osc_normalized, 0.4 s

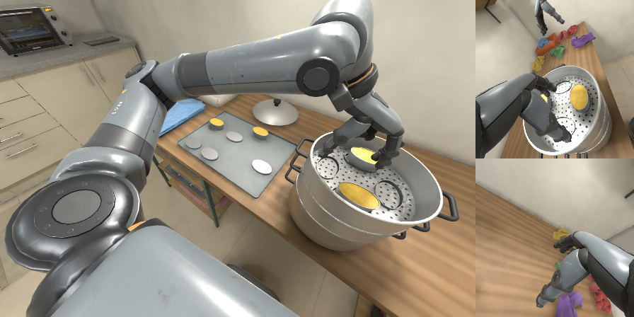R 400 -442 309, 1 0 -100, 90 -43 1, 96, tips 17 -13 122, 29 106 123, 6 107 125, -18 107 121. L 422 -58 261, -1 -3 -100, -31 95 -3, 88, tips 17 6 123, 28 -99 125, 6 -99 124, -13 -40 66. Base. Camera 118 38 502, 57 32 -76, 49 -87 0

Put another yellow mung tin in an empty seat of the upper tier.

[0.000, 0.000, 0.000, 0.000, 0.000, 0.000, -1.00, 0.000, 0.000, 0.000, 0.000, 0.000, 0.000, 0.000, 0.000, 0.000, 0.000, 0.000, 0.000, 0.168, 0.194, -0.006, 0.009, 0.000, 0.453, -0.84, 0.000, 0.000, 0.000, 0.000, 0.000, 0.000, 0.000, 0.000, 0.000, 0.000, 0.000, 0.000, 0.000, 0.000, 0.000]
